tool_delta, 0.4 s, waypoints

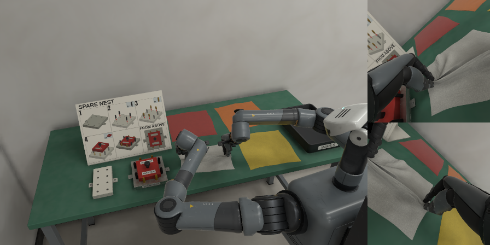R 157 923 1045, 1 100 0, -22 0 98, 0, tips 15 38 124, 24 51 125, 6 45 65, -13 42 58. L -41 924 1020, 0 100 0, 24 0 -97, 0, tips 16 -37 124, 24 -51 125, 6 -44 66, -13 -42 58. Base. Camera 1778, -3 58 82, 100 6 0

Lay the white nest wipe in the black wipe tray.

R501501357t502508498i500493497m500500500r500500500 L501500357t502490497i499510497m500500500r500500500 B500500500
